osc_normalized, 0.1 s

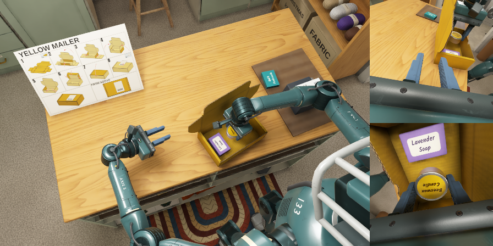R 440 -38 85, 0 -1 -100, 100 -1 0, 56. L 556 206 162, -2 -94 -35, -100 1 1, 30. Base. Camera 209 344 1139, 32 -21 -92, -55 -84 0

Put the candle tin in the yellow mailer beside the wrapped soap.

[0.002, -0.005, -0.117, 0.000, 0.000, 0.000, 0.16, 0.000, 0.000, 0.000, 0.000, 0.000, 0.000, 0.45, 0.000, 0.000, 0.000]
